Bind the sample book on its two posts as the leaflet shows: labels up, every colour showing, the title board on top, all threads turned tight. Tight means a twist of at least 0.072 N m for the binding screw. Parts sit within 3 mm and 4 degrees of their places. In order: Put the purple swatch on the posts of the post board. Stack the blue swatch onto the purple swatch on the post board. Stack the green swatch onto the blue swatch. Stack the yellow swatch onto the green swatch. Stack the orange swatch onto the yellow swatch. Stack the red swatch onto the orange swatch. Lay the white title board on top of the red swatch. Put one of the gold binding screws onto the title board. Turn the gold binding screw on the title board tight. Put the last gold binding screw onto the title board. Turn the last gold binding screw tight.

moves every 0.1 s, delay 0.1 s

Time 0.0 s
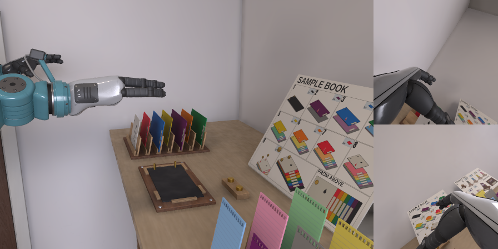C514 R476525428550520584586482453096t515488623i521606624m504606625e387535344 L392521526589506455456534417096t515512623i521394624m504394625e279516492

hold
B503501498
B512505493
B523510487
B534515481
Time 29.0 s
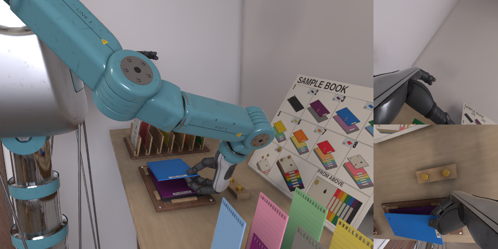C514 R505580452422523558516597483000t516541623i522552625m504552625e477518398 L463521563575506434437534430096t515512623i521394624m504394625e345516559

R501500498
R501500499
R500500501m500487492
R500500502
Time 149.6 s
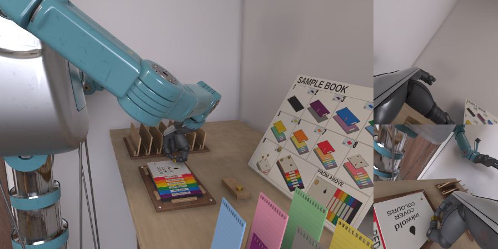C514 R494585488501600499445501584003t518533606i518559608m507544565e486522408 L463532563575506434437534430096t515512623i521394624m504394625e345518569

R499501499501555500500e460534472
R499501498501556500500
R500501499501557499500
R500501499500558499500
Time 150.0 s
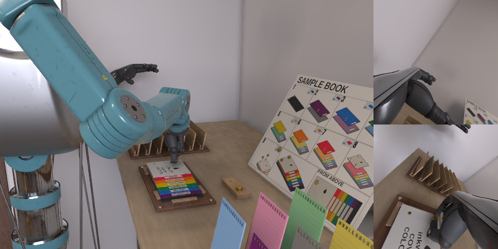C514 R494585488499600500523501597004t518533606i518559608m507545563e473533395 L463532563575506434437534430096t515512623i521394624m504394625e345518569

R500501499500560499500
R500500499500546499500
R500500499500522499500
hold
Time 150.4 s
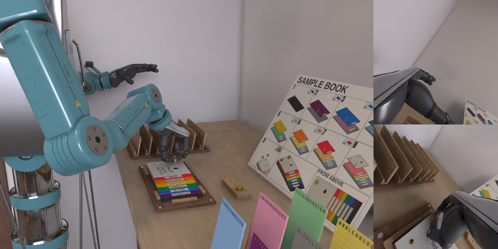C514 R494585487499600500581501558004t518533606i518559608m507545563e454545402 L463532563575506435437534430096t515512623i521394624m504394625e345518569

hold
R500500500500499499500
R500500500500495499500t500503499i501497499
R500500500500486500500t500499500i500500501
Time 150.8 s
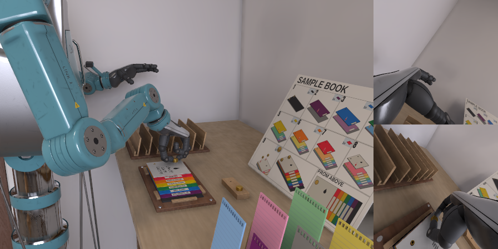C514 R494585487500600500582500558004t518533606i518559608m507545563e453546403 L463532563575506435437534430096t515512623i521394624m504394625e345518569

R500500501500467500500i500501500
R500499501500449500500t500498500i500502499
R500498500500443500500t500497500i500503499
R501497500500443501500t500496501i500503499
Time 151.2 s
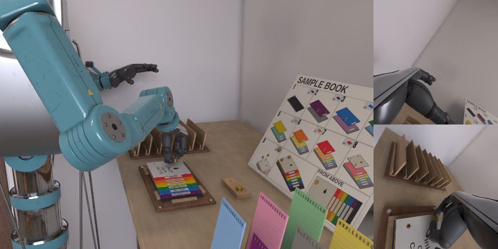C514 R494585487501600499540500592006t518531606i518561608m507545563e463540396 L463532563575506435437534430096t515512623i521394624m504394625e345518569

R500498501500444501500t500498500i499503500e539470509
R500498501501445501500m500499504
R499499502501443501500m500500506
R499499502500440501500m500500506
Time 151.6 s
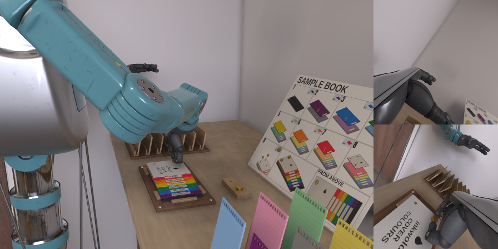C514 R494585487501600499462501592010t518529606i518564608m507544565e480527399 L463532563575506435437534430096t515512623i521394624m504394625e345518569

R498499502500438501500m500500506
R498499502500438501500m500499505
R498499501500438501500m500499504
R498499500499438500500
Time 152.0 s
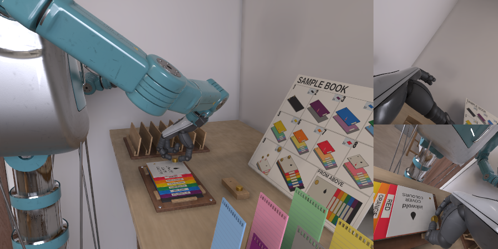C514 R493585488500600501404500528010t518529606i518564608m507544572e487521420 L463532563575506435437534430096t515512623i521394624m504394625e345518569

R498499500499438500500e495478558
R498500500499438500500
R500500499499438500500
R500501499499438499500
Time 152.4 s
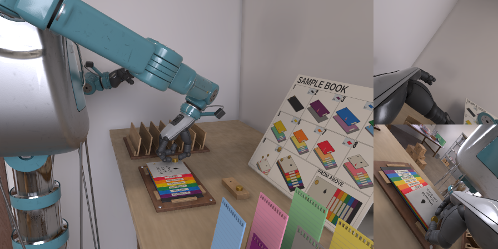C514 R493585488499600501418500443010t518529606i518564608m507543574e486513443 L463532563575506435437534430096t515512623i521394624m504394625e345518569

R499501500499454499500
R499500500499478500500
R500500500
R500500500500499500500
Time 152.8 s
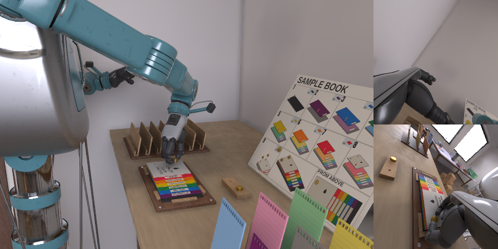C514 R493585487499600500458500409010t518529606i518564608m507543574e483511450 L463532563575506435437534430096t515512623i521394624m504394625e345518569

hold
hold
hold
R500500500500501500500t500505500i501495500
hold
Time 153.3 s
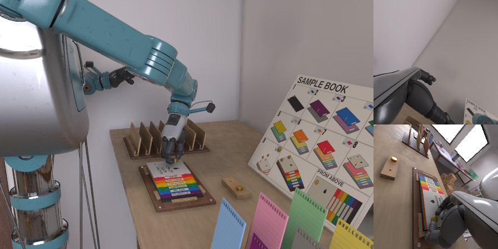C514 R493585487500600500459500409010t518529606i518564608m507543574e483511450 L463532563575506435437534430096t515512623i521394624m504394625e345518569

R500501500500503500500i501495500
R500501500500504500500t500498500i499500500
R500500500500508500500t500500499i500499499
R500500500500515500500t500504498i500496498m500500497
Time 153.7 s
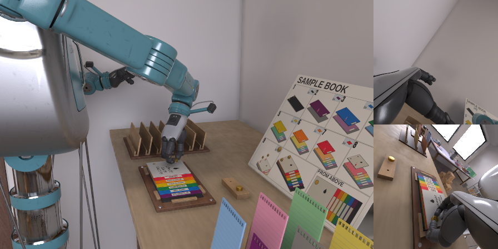C514 R493585487500600500454500411006t518531607i518560608m507543574e483511450 L463532563575506435437534430096t515512623i521394624m504394625e345518569

R500500501500532500500t500507497i501494497
R500500501500549500500m500500497e507503484
R500501501500558500500t501507497i501493497m500500497
R501500500500560500500m500500497e515509457
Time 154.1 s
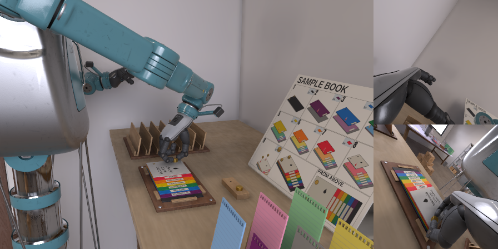C514 R493585488500600500415500448004t517533606i518559607m507543570e484512447 L463532563575506435437534430096t515512623i521394624m504394625e345518569

R501500500501561500500m500500497
R501501500501561500500m500500497
R501501500501560500500e500515438
R502501499500560500500m500500497
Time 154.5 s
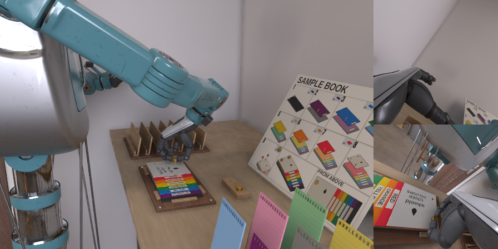C514 R493585488501600500406501533003t518533606i518559607m507543567e489518426 L463532563575506434437534430096t515512623i521394624m504394625e345518569

R502501499501560500500
R501501499501560500500e481517448
R499501499501558500500m500501498e466529460
R500501499501556500500e458535473
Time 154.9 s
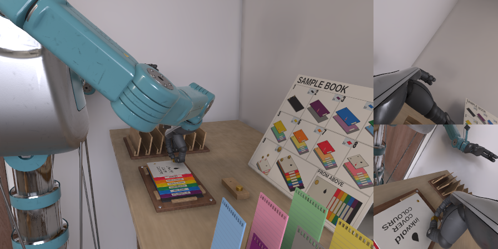C514 R494585488500600499465501594003t518533606i518559607m507543564e484523402 L463532563575506434437534430096t515512623i521394624m504394625e346518569

R500501498501556499500
R500501498500557499500
R500501499500558499500e448535513
R500501498500559499500
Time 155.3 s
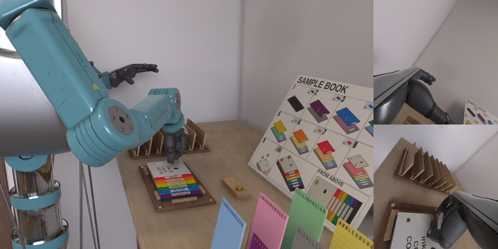C514 R494585488499600500545501589004t517533606i518559608m507544563e467537395 L463532563575506435437534430096t515512623i521394624m504394625e345518569

R500500498500544499500
R500500499500520499500
hold
R500500499499500499500t502505498i501494497m500501500
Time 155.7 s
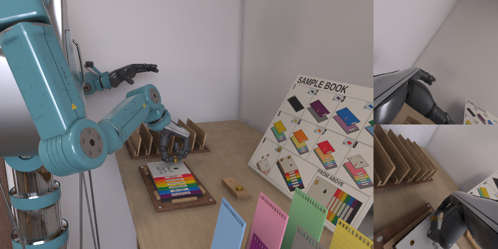C514 R494585487499600501582500557003t517533606i518559608m507544563e451547404 L463532563575506434437534430096t515512623i521394624m504394625e345518569

R500500499499500499500t502506497i501493496
hold
Rt501505497i501493497
R500500500500496500500t501502499i501497499
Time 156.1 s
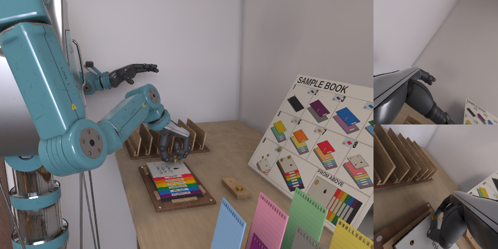C514 R494585487500600500582500557004t517533606i518559608m507545563e451547404 L463532563575506435437534430096t515512623i521394624m504394625e345518569

R500500500500490500500t500499500i500501500
R500500501500477500500
R500499501500463500500t500498500i500502500
R500498501500455500500t500497500i500502500
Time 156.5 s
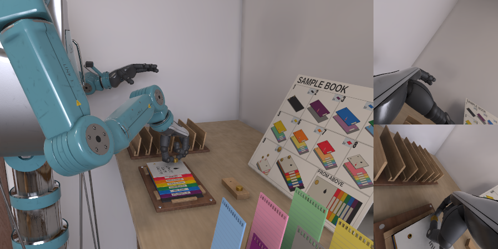C514 R494585487500600500566500575006t517532606i518560608m507545563e455545401 L463532563575506435437534430096t515512623i521394624m504394625e345518569

R500498501500453500500t500496500i500503500
R500499501500452501500t500498500i499503500m500499501
R500500500500452501500m500499505
R501501500501452501500m500498507
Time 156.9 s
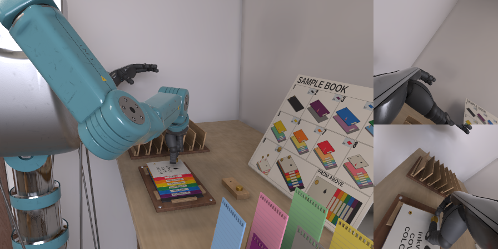C514 R494585487501600499504501600010t517529606i518564608m507545563e472534395 L463532563575506435437534430096t515512623i521394624m504394625e345518569

R500501501501453501500m500498508
R500500502501466501500m499500506
R499499502500484501500m499501504
hold
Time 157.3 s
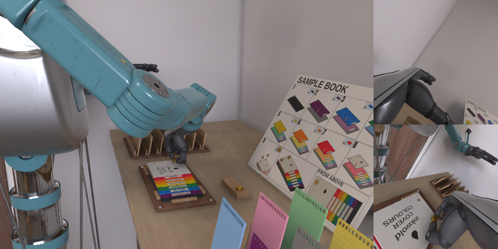C514 R494586488500600501450500587010t517529606i518564608m506543572e482526403 L463532563575506435437534430096t515512623i521394624m504394625e345518569

R500500500500500500500m500500502
hold
hold
R500500499t500501500i500499500
R500500499500501500500t500505500i501495500
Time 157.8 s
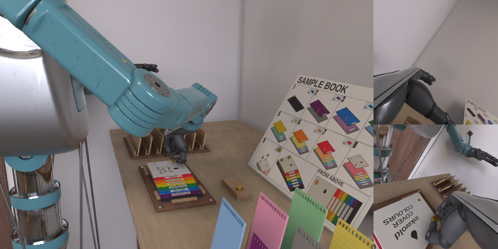C514 R494585488500600501449500586010t517529606i517565608m506543574e483526404 L463532563575506435437534430096t515512623i521394624m504394625e345518569

R500500499500503500500
R500500499500505500500i500495500
R500500500500508500500i500497500
R500500500500513500500t500499499i500497498
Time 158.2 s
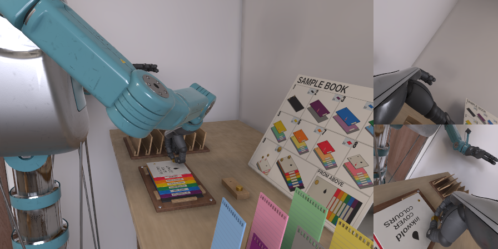C514 R494585488500600500454500589004t517533606i518561608m506543574e482526403 L463532563575506435437534430096t515512623i521394624m504394625e345518569

R500501499500526500500t501504497i501493496m500500497
R501501499500539500500t501509495i502490494
R501500499500545500500i502489494m500500497
R501500498500547500500t502511495i502488494m500500497e467524491
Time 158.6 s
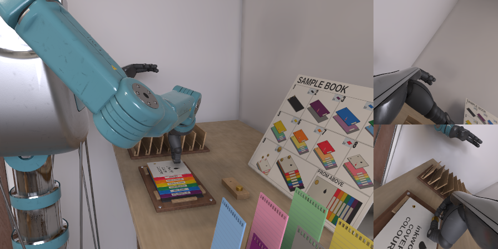C514 R493586488500600500495500600003t516533606i518560608m506543572e478529397 L463532563575506434437534430096t515512623i521394624m504394625e345518569

R501500498500547500500t503511495m500500497
R502500498500547500500m500500497
R502501497500547499500m500500497
R502501496500545499500
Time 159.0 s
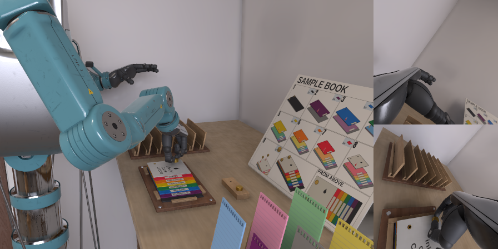C514 R494585488499600500558500581003t516534606i518560608m506543568e463539396 L463532563575506434437534430096t515512623i521394624m504394625e345518569

R500501497500529499500m500500497
hold
R500501498499502500500m500500497
hold
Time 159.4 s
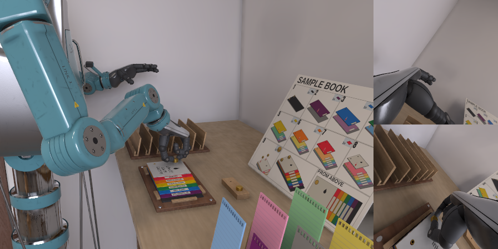C514 R494585487501600501582499557003t516534606i518559608m506543565e453546403 L463532563575506435437534430096t515512623i521394624m504394625e346518569

hold
R500500500500500500500m500501499
hold
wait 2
R500500499499495500500t503509495i502490494m500501500
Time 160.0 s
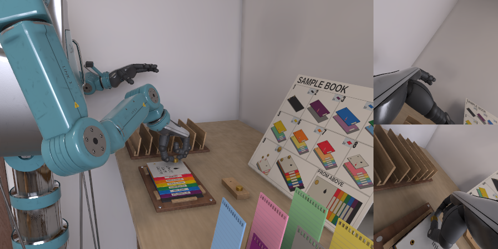C514 R494585487500600501582499557003t516534606i518559608m506544563e453546403 L463532563575506435437534430096t515512623i521394624m504394625e345518569

R500501499499486500500t501504498i501496498
R500500500500467500500t499500500i500501500m500499500
R499500500500450501500t499499500m500499500
R500501500500444501500t499497501i500502500
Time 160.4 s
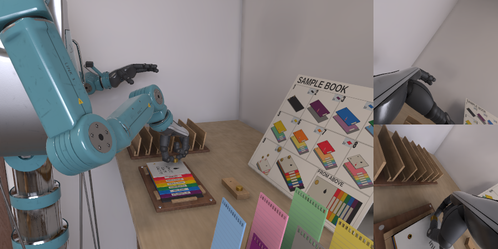C514 R494585487501600500566500575004t517534606i518560608m506545563e458543399 L463532563575506435437534430096t515512623i521394624m504394625e345518569

R501501500500446501500t500496501i500502500
R501500501501464500500t500496500i500503499
R501499501501485500500t500498500
Ri499503500m500500503
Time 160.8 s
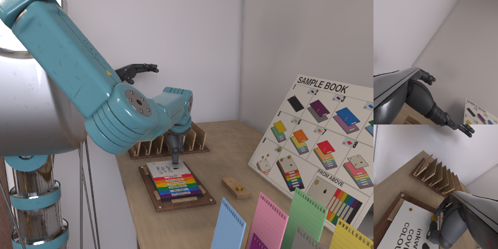C514 R494585487501600500502500600008t516530607i518563608m506544563e476530395 L463532563575506435437534430096t515512623i521394624m504394625e345518569

Ri499501500m500500506
R500500500t501500500m500500507
Rm500500506
Rm500500505
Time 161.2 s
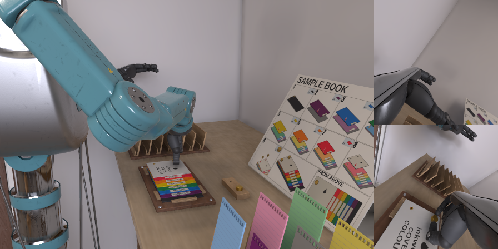C514 R494585487501600500499500600010t517529607i517565608m506544568e476530395 L463532563575506435437534430096t515512623i521394624m504394625e345518569

Rm500500504
Rt500502500i500498500m500500503
Rt500505500i500495500
R499500500
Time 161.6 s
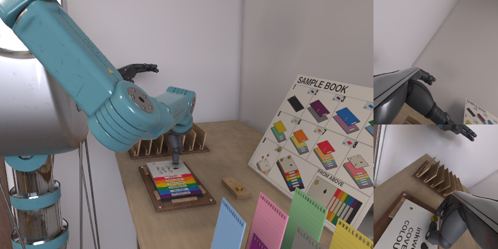C514 R494585487501600500499500600010t517529606i517565608m506544573e476530395 L463532563575506435437534430096t515512623i521394624m504394625e345518569

R499500499500501500500i500495500
R499500499500503500500t500501500i500499500
R500500500500504500500t501500498i501496498m500500499
R500501500500506500500t501505496i501492495m500500497
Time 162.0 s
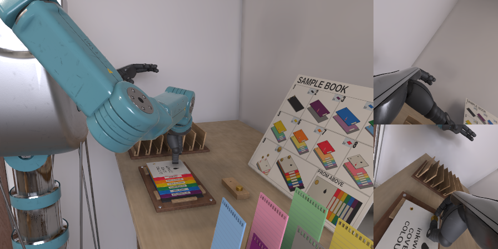C514 R494585487501600500501500600004t517533607i518561609m506544574e476530395 L463532563575506435437534430096t515512623i521394624m504394625e345518569

R500501500500515500500t501509494i502488493
R500500499500524500500t501509496i502490494m500500497
R500500498500529500500t502511496i502488495m500500497
R500500498500531500500m500500497
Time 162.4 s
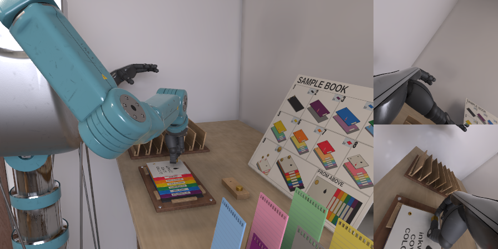C514 R494586487500600500522500598003t516534605i518560607m506544571e471534394 L463532563575506435437534430096t515512623i521394624m504394625e345518569

R500500499500531500500i502488494m500500497
R500501498500531500500m500500497
R499501498500531500500
R499501499500530500500m500500497
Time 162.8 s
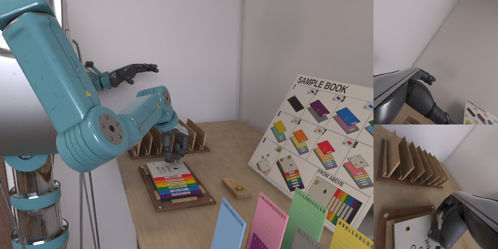C514 R494585487500600500562500579002t515534606i518559608m506544567e461541397 L463532563575506435437534430096t515512623i521394624m504394625e345518569

R499501499499521500500
R498502500499509499500
R498502500m500501498
R498502500500500500500
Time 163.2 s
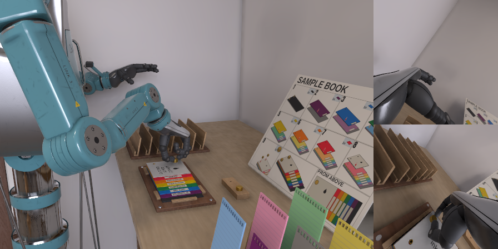C514 R494585487500600500582500557002t515534606i518559607m506544564e453546403 L463532563575506435437534430096t515512623i521394624m504394625e345518569

R500500500500500500500
hold
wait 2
R499500500500499500500t504510495i502490495
R499501501500494500500t502505498i501495498
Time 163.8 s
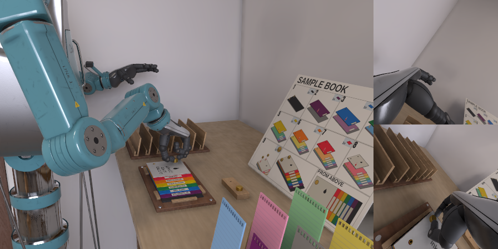C514 R494585487501600500583499556003t516534606i518559607m506545563e453546403 L463532563575506435437534430096t515512623i521394624m504394625e345518569

R498502501500486501500t500499500i500499500
R498502501500468501500i500501500
R497501502500450500500t500498500i500502500
R498501501500443500500t500497500i500502499
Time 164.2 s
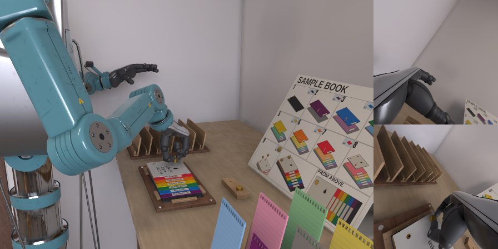C514 R494585487500600500567500574004t516534606i518560608m506545563e459543399 L463532563575506435437534430096t515512623i521394624m504394625e345518569

R500501500500446500500t500496500i500503499
R502500499501464501500i499503500
R502499500501484501500
Rm500499504
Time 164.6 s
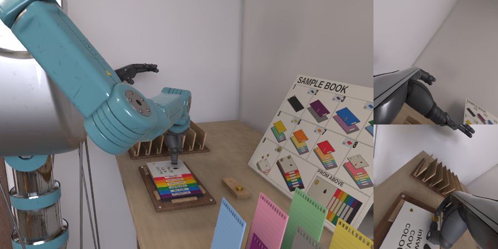C514 R493586487501600500502500600009t516530606i518563607m506545563e476530395 L463532563575506435437534430096t515512623i521394624m504394625e345518569

Rt501500500m500499506
Rm500500507
Rm500500506
Rt501500500m500500505
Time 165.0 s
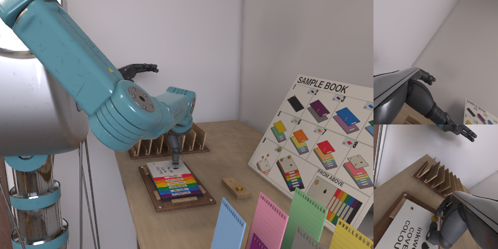C514 R494585487500600500499500600010t516529606i518564608m506544568e476530395 L463532563575506435437534430096t515512623i521394624m504394625e345518569

Rm500500504
Rt501501500i500498500
Rt501505500i501495500
R500500500500501500500t500505500
